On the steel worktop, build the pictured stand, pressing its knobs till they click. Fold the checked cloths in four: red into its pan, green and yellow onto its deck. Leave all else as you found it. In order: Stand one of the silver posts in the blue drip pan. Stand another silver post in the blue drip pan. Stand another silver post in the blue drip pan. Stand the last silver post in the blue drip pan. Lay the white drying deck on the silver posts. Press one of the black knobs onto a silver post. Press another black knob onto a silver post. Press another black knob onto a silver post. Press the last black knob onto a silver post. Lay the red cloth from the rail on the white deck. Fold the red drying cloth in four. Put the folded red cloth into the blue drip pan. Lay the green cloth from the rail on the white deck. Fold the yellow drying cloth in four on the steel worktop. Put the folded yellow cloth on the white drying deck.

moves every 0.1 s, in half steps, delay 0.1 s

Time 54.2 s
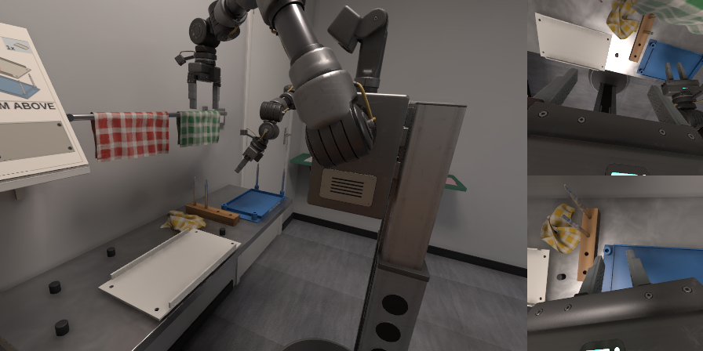C516 R476574518444582509517500599035e534492564 L453508465500600500540500592110e497434406

R432528438
R433530441
R440534454
R447538468
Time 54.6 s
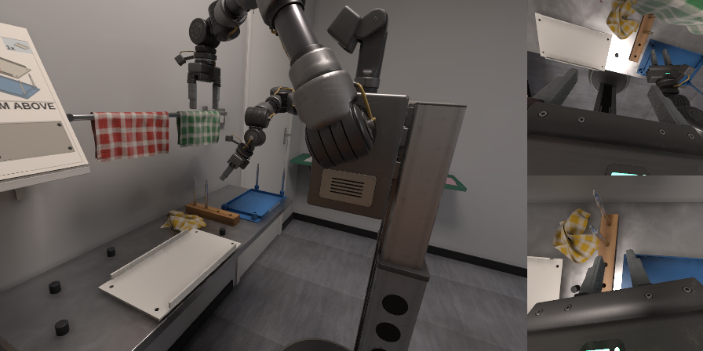C516 R462580505444582509516500599035e519497552 L453508465500600500540500592110e497434406

R456544485
R462548500
R465550508
R467550509
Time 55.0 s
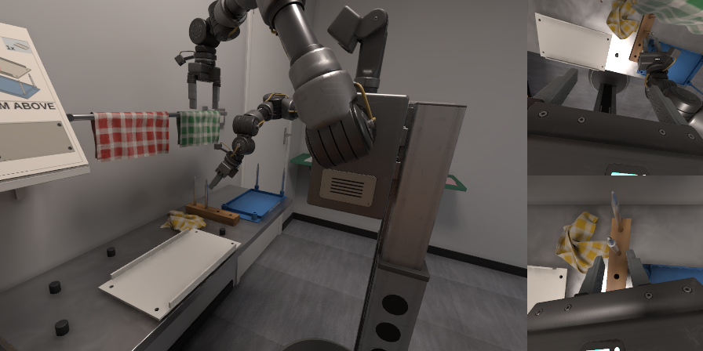C516 R453588501444582509516500599035e513505547 L453508465500600500540500592110e497434406

R469548505e490534493
R471544506
R476534504
R485524504
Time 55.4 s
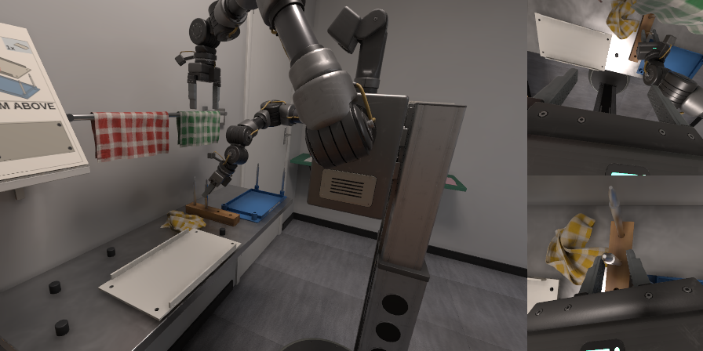C516 R446598502443582509516500599035e512512545 L453508466500600500540500592110e497434406

R493512501
hold
hold
hold
